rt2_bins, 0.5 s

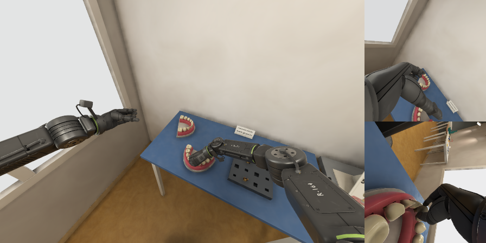R 539 -24 70, 43 45 -78, -75 66 -4, 5, tips 13 26 105, 13 49 106, 6 38 52, -9 36 47, -18 35 43. L 505 209 430, 37 -89 -26, -85 -44 29, 81, tips 13 10 103, 18 -89 104, 3 -89 105, -11 -90 102, -24 -88 86. Base. Camera 138 7 740, 74 4 -67, 6 -100 0

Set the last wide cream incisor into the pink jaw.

0 128 128 123 128 128 128 255 128 128 128 128 128 128 128 128 128 128 128 128 128 128 128 128 128 128 128 128 128 0 128 128 128 128 128 128 128 128 128 128 128 128 128 128 128 128 128 128
